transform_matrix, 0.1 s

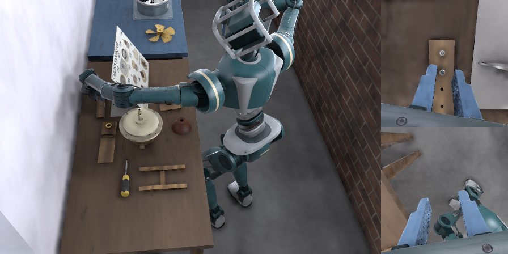R 427 -277 230, 1 1 -100, -66 -75 -1, 36. L 557 471 68, 21 -21 -95, -68 -73 2, 21. Base. Camera -716 919 1371, 49 -41 -76, -62 -79 3
right matrix: 0.753 -0.658 0.006 0.427 -0.658 -0.753 0.011 -0.277 -0.002 -0.012 -1.000 0.230; gripper: 0.036
left matrix: 0.705 -0.678 0.206 0.557 -0.644 -0.734 -0.214 0.471 0.297 0.018 -0.955 0.068; gripper: 0.021
base: 0.000 0.000 0.000

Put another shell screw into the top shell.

left matrix: 0.703 -0.679 0.213 0.556 -0.646 -0.734 -0.209 0.472 0.299 0.009 -0.954 0.057
base: 0.000 0.000 -0.001
